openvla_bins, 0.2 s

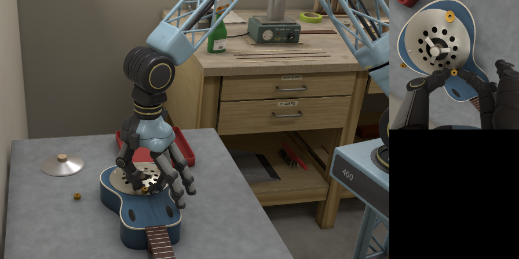R -112 123 1248, -7 89 45, 93 23 -30, 14, tips 0 -20 176, 30 100 174, 0 18 178, -30 100 173. Camera 780, 7 -88 -46

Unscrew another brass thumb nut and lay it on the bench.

128 127 127 123 191 161 35 128 127 128 128 128 128 128 129 128 128 128 128
